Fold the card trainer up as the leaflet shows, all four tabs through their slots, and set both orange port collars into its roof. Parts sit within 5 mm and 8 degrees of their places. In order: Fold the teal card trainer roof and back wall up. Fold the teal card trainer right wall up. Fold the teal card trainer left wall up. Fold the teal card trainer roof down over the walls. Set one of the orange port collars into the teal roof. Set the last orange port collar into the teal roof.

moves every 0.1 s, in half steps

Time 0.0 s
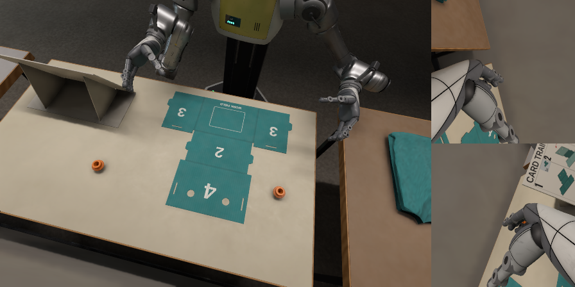C563 R446634373529515405407529476104t509490633i525612635m507613635r489613631e444701456 L591639344413483453463457583104t509510633i525388635m506387635r489387631e660689449

R499498502 L499498502
R498494504 L499494502
R498484504e500486500 L498482504e499484497
R498468504e501470503 L498466504e500468500
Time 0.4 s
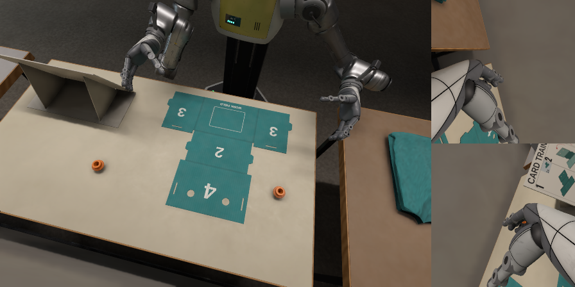C563 R446632373529515405407529477104t509490633i525612635m507613635r489613631e444700455 L591637344413483453463457583104t509510633i525388635m506387635r489387631e660688449

R498454504e500456500 L498452504e499456497
R498444504e498450490 L500444504e502452492
R499446502e498450490 L499444502e502452492
R499452502e499454497 L499452502e500454496
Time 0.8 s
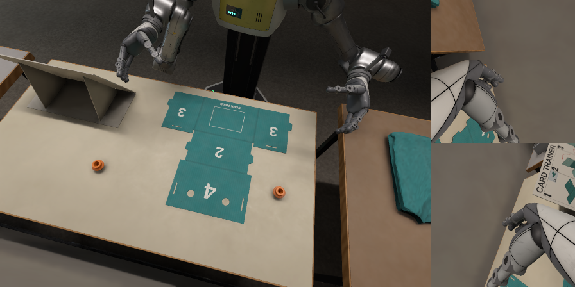C563 R446621373529515405407529477104t509490633i525612635m507613635r489613631e444690454 L591626344413483453463457583104t509510633i525388635m506387635r489387631e660678448

R499456502e501458503 L499456502e498458499
R498454504e500458500 L498454504e498458499
R500454504e500456500 L498452504e499456497
R500456504e499458502 L498456504e498458499
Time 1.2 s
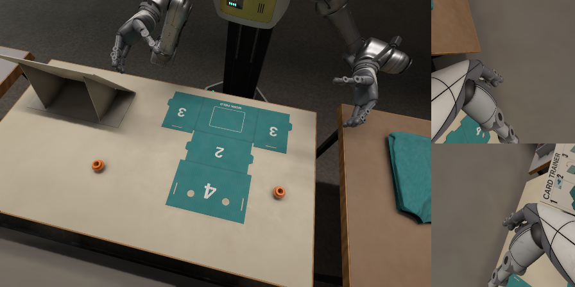C563 R446612374529515405407529477104t509490633i525612635m507613635r489613631e444681454 L591617344413483453463457583104t509510633i525388635m506387635r489387631e660669448

R499456502e499458502 L499456502e498458499
R499458502e502458505 L499458502e499458502
R498468504e503464515 L498466504e496460507
R498482504e502480513 L498480504e496476507
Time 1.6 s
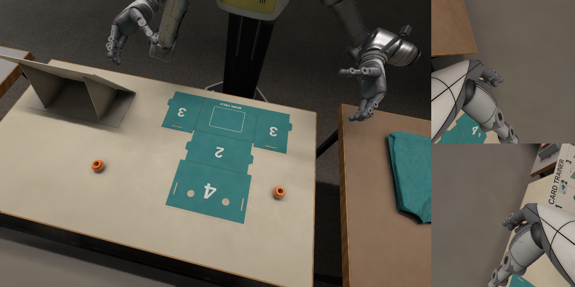C563 R446605373529515405407529477104t509490633i525612635m507613635r489613631e444672455 L591610344413483453463457583104t509510633i525388635m506387635r489387631e660660449

hold
L499498502
hold
hold
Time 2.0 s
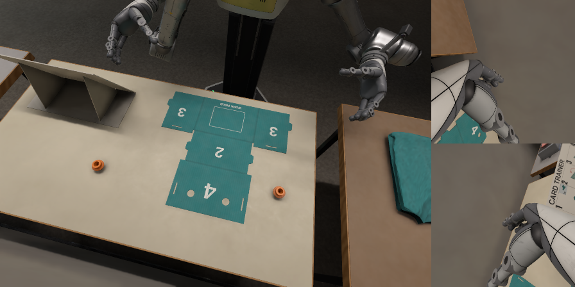C563 R446605373529515405407529477104t509490633i525612635m507613635r489613631e444671456 L591610344413483453463457583104t509510633i525388635m506387635r489387631e660659449

hold
L497496505499500502500
L494492503501504507500
L486484501504508518500e496502486
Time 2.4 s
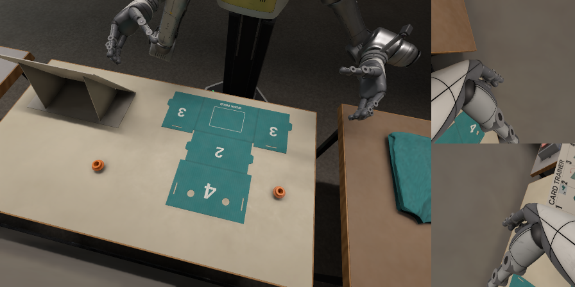C563 R446605374529515405407529477104t509490633i525612635m507613635r489613631e444671456 L590609344413480454466455583104t509510633i525388635m506387635r489387631e659660449

L478476499507512529500e493502478
L470466497511516540500e490504472
L468456496513520552500e487504466
L467448494517524561500e483506459
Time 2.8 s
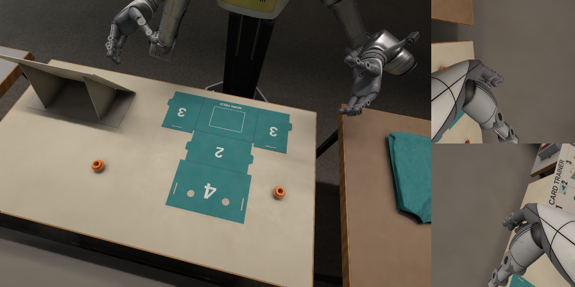C563 R446605373529515405407529477104t509490633i525612635m507613635r489613631e444671456 L585601343418457462493442581104t509510633i525388635m506387635r489387631e658660444

L473440488523528571500e480506453
L477436479529530581500e475504448
L486436467537532588500e471504444
L495440454545536594500e467502439
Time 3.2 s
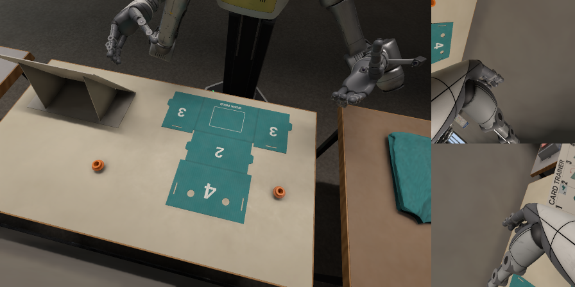C563 R446605373529515405407529477104t509490633i525612635m507613635r489613631e444671456 L582587337446424463547437562104t509510633i525388635m506387635r489387631e653661433

L502448437551538600500e464500436
L506462417561538603500e462498432
L506480399570538603500e459494428
L500502385576538604500e459490428
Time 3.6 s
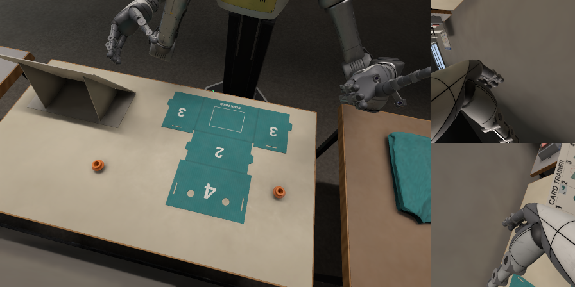C563 R446605373529515405407529477104t509490633i525612635m507613635r489613631e444671456 L585580317491424436594473519104t509510633i525388635m506387635r489387631e646660419

L488528374581536602500e457484427
L473554368589534597500
L457574368592532590500
L437592376594526584500
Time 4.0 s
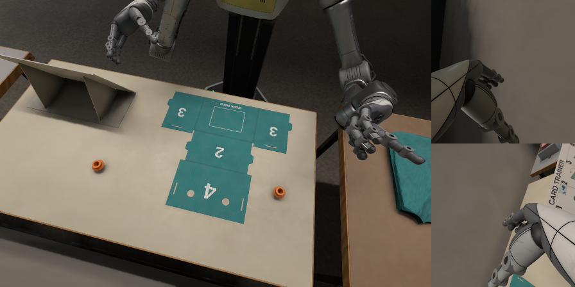C563 R446605373529515405407529477104t509490633i525612635m507613635r489613631e444671456 L580595288507478403593537498104t509510633i525388635m506387635r489387631e637656405

L419608389595520573500e450464428
L404620408597516561500e452460429
L396624431595512546500e456454434
L396626456594510536500e457450436
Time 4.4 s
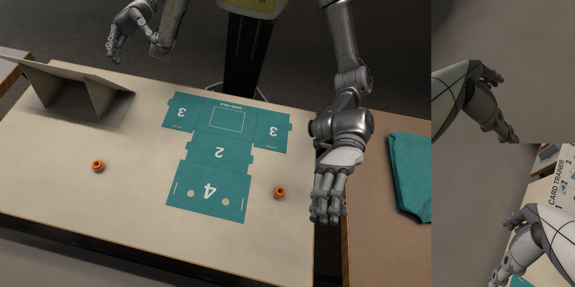C563 R446605373529515405407529477104t509490633i525612635m507613635r489613631e444671456 L560623269493543410571565526104t509510633i525388635m506387635r489387631e627649390

L399620480590506530500e459448442
L407612500585504523500e463448446
L418600518580502516500e463448451
L430586529574500510500e466450457
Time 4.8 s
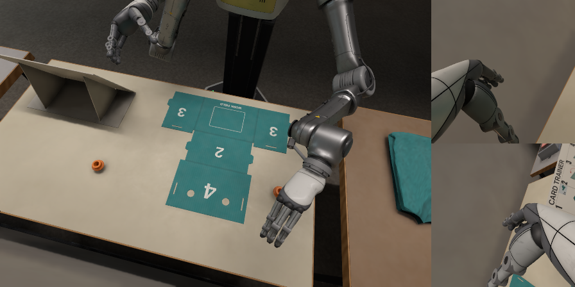C563 R446605373529515405407529477104t509490633i525612635m507613635r489613631e444671456 L541648271482584449563550560104t509510633i525388635m506387635r489387631e619640380

L442570537565500505500e468452462
L454556539557498503500e471458469
L464542538549498501500e473464474
L473532533538498500500e476470478
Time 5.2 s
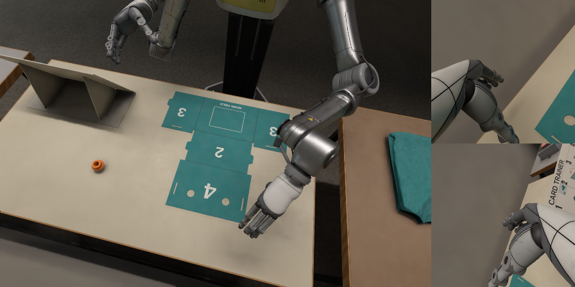C563 R446605374529515405407529477104t509490633i525612635m507613635r489613631e444671456 L532660279480597485561525576104t509510633i525388635m506387635r489387631e614632374

L480522528530498500500e480476482
L488512523521500500500e484482487
L494506515513500498500e487490491
L497500505505500498500e489492494
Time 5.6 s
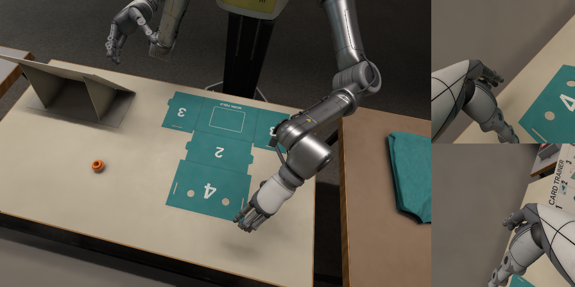C563 R446605373529515405407529477104t509490633i525612635m507613635r489613631e444671456 L530663283481598497560514578104t509510633i525388635m506387635r489387631e612628372

hold
hold
L500498504
R501498503
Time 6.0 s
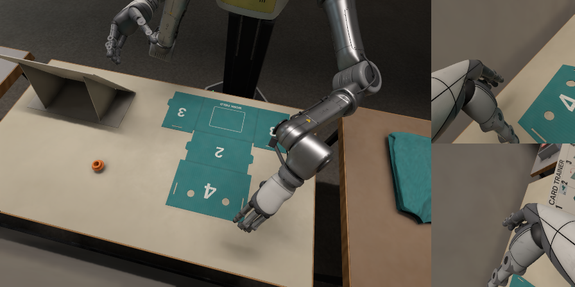C563 R446605373529515405407529477104t509490633i525612635m507613635r489613631e444671456 L530663283481598498560514579104t509510633i525388635m506387635r489387631e611628371

R508500498500496504500
R531504485504488514500e500498496
R563512470510474528500e501494489
R597520459514460546500e502492483
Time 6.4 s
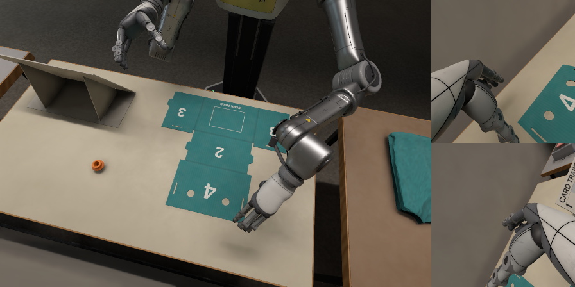C563 R455607369537524411408517466104t509490633i525612635m507613635r489613631e444671455 L530663283481598498560514579104t509510633i525388635m506387635r489387631e611628371

R627532452515448560500e501490480
R656544454515436574500e502488476
R676562460515426583500e502486476
R686578474509418589500e502484476
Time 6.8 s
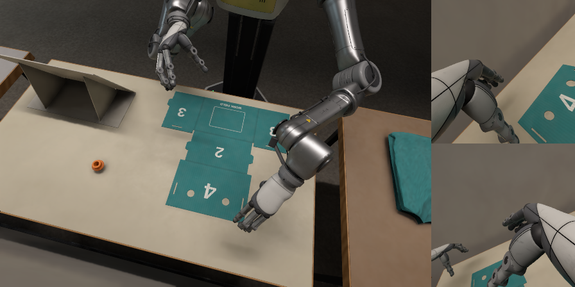C563 R484617361550553432428483433104t509490633i525612635m507613635r489613631e445668450 L530663283481598498560514579104t509510633i525388635m506387635r489387631e611628371

R685594492505414593500e499484477
R673606511500414593500e497484476
R657614525496414588500e497484476
R637616537492416579500e497486480
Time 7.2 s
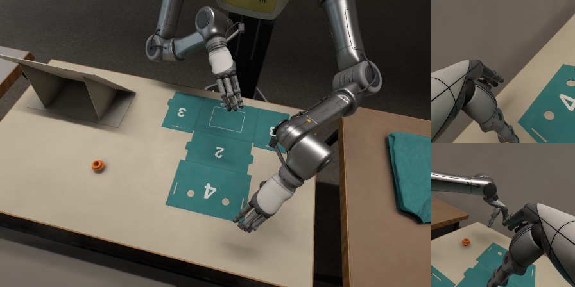C563 R523643364532587462509457410104t509490633i525612635m506613635r489613631e446665444 L530663283481598498560514579104t509510633i525388635m506387635r489387631e611628372

R613612542489422571500e496486482
R588602543490432561500e495486484
R563584538491442547500e496486486
R542564532494456533500e495490493
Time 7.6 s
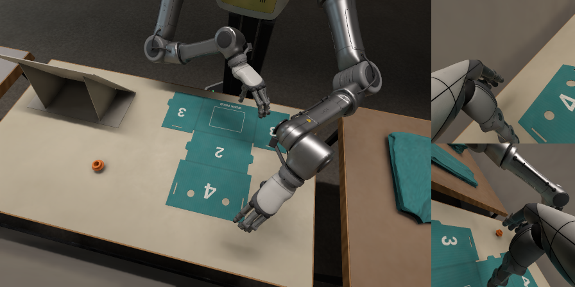C563 R539663372511593465562466430104t509490633i525612635m506613635r489613631e446663441 L530663283481598498560514579104t509510633i525388635m506387635r489387631e611628371

R524540522496472520500e494494494
R511516513498486508500
hold
R499498502
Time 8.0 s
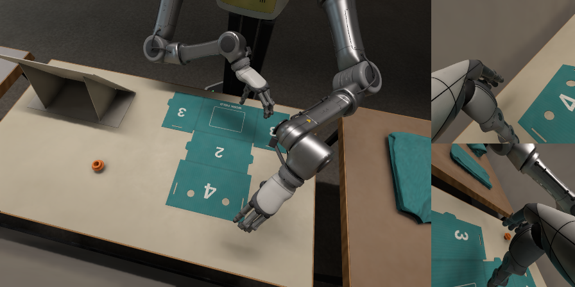C563 R541667374508593464571469436104t509490633i525612635m506613635r489613631e445662440 L530663283481598498560514579104t509510633i525388635m506387635r489387631e611628371

hold
hold
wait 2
R497498505
hold
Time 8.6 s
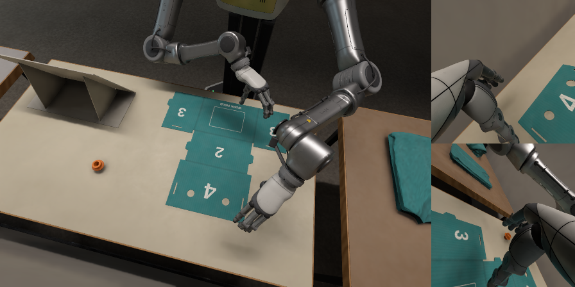C563 R541667374508593464570469436104t509490633i525612635m506613635r489613631e445662440 L530663283481598498560514579104t509510633i525388635m506387635r489387631e611628371

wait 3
Li498500500m499510500r500504501
Li495500500m499537491r499525499
Li493500500m499558467r499561478
Li494500500m501549451r500562450
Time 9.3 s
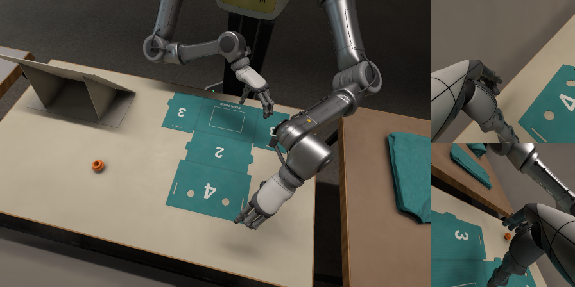C563 R541667374508593464570469436104t509490633i525612635m506613635r489613631e445662440 L530663283481598498560514579086t509510633i520388635m506428623r487420628e611628371

Lm501525461r502536445
Lm501506483r502509465
Lm500502493
Lm500501495r500500496
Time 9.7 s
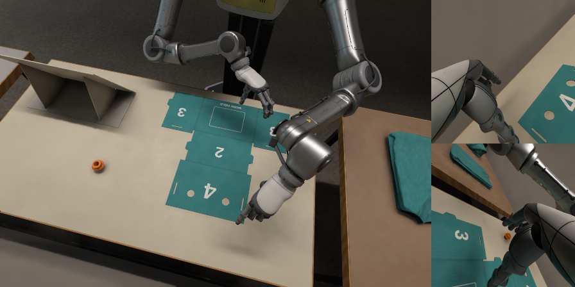C563 R541667374508593464570469436104t509490633i525612635m506613635r489613631e445662440 L530663283481598498560514579074t509510633i517388634m506452585r489457574e611628371

hold
hold
Ri498500500m499491500r500498500
Ri496500500m499468493r499473500
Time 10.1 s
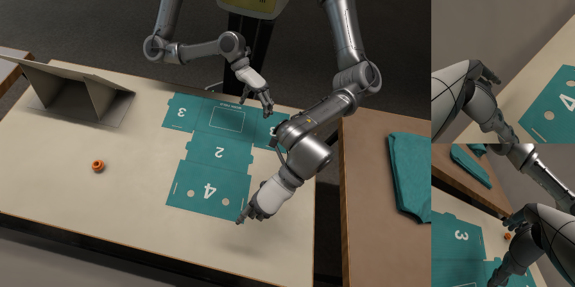C563 R541667374508593464570469436103t509490633i524612635m506606635r489611631e445662440 L530663283481598498560514579073t509510633i517388634m507453581r489456571e611628371

Ri493500500m499444471r499442481
Ri494500500m501450453r500438454
Rm502471456r501464447
Rm502491475r501488466
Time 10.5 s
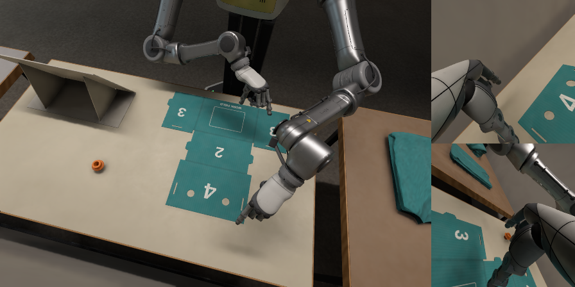C563 R541667374508593464570469436074t509490633i517612634m506548586r488544582e445662440 L530663283481598498560514579073t509510633i517388634m507453581r489456571e611628371

Rm500498491r501498487
Rr501499493
Rm500500499r500501495
Rr500501497
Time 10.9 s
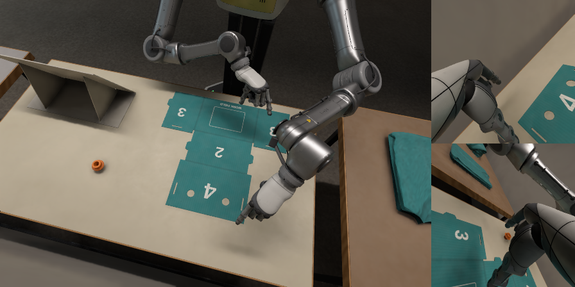C563 R541667374508593464570469436073t509490633i517612634m507547581r489543572e445662440 L530663283481598498560514579073t509510633i517388634m507453581r489456571e611628371

hold
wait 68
R499512502t500503501i499495501 L497510501501500498500t500497501i499505501
R499528502t501506501i499491501 L496526498501500494500t501494501i500509501
R497538501t501509501i499489501 L495534497502500492500t502491501i500511501
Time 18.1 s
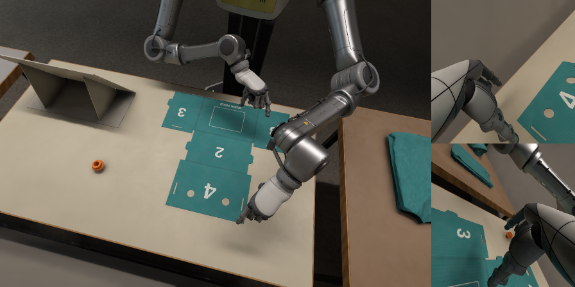C563 R541670374508593464570469436065t509495634i516605635m507547581r489544572e445663442 L530667283483599499561511579065t509505634i516396635m507453581r489456571e610628371

R497538501t502510500i500489500 L495534497502500492500t502490500i500511500
R497538501t501509500i500490498 L494532499502500492500t502491500i500510498
R497538501t501509498i500490494 L496532498502500492500t502491498i500510494
R497536501t502509495i500490491 L496532498502498492500t502491495i500510492
